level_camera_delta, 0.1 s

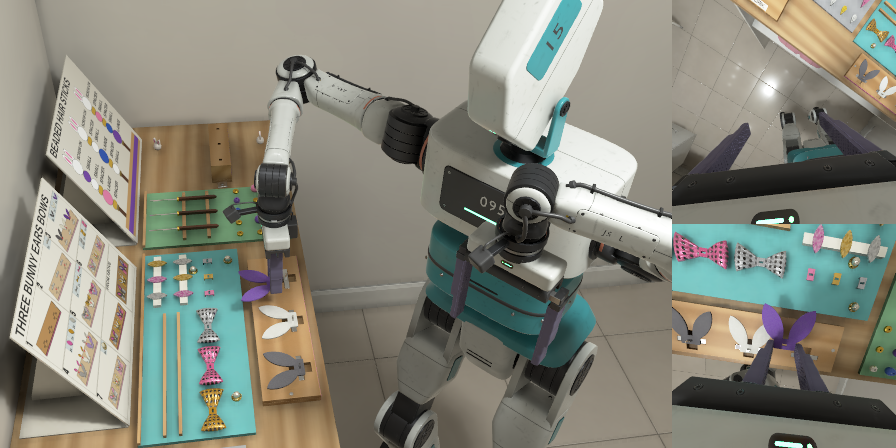R -84 1170 1198, 0 100 0, -17 0 99, 39. L 272 877 803, 0 100 0, -77 0 64, 128. Base. Camera 1235, 2 65 76, 100 -4 0

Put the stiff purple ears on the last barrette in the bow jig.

R518502537501500500490 L500500500500500500500 B500500500
